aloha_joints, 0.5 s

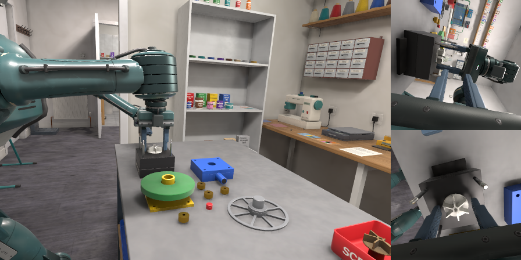R joints 95 11 -97 85 -84 85 -8, 461 10 84, 0 0 -100, 99 -14 0, 57. L joints 88 47 -119 78 17 72 149, 479 127 125, -15 -99 1, 1 1 100, 30. Torso joints 365. Base. Camera 203 -714 323, 48 85 -22, 88 -48 6
[1.538, 0.820, -2.082, 1.359, 0.298, 1.256, 2.593, 0.27, 1.663, 0.196, -1.685, 1.486, -1.470, 1.488, -0.146, 0.52, 0.365, 0.000, 0.000, 0.000]

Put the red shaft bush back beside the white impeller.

[1.537, 0.821, -2.082, 1.359, 0.298, 1.256, 2.592, 0.27, 1.697, 0.199, -1.659, 1.482, -1.440, 1.524, -0.152, 0.55, 0.365, 0.000, 0.000, 0.000]
